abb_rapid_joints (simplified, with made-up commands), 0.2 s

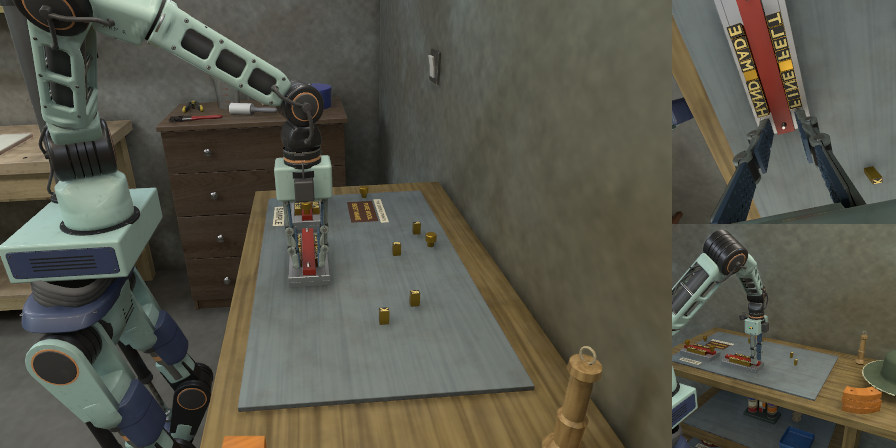R joints 67 38 63 113 -42 56 -73, 448 -135 67, 0 0 -100, 100 1 0, 33. Torso joints 416. Base. Camera 460 -930 517, 5 90 -44, 100 -7 -3
MoveAbsJ [66.6,38.0,63.1,113.0,-41.9,55.7,-73.1], v10, fine, tool0;
g_MoveTo 32.7;
Set_torso [415.6];
Set_base [0.0,0.0,0.0];

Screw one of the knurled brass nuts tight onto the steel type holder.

MoveAbsJ [67.2,36.9,64.4,112.1,-40.3,57.3,-74.1], v80, fine, tool0;
g_MoveTo 33.3;
Set_base [0.0,-0.1,0.0];
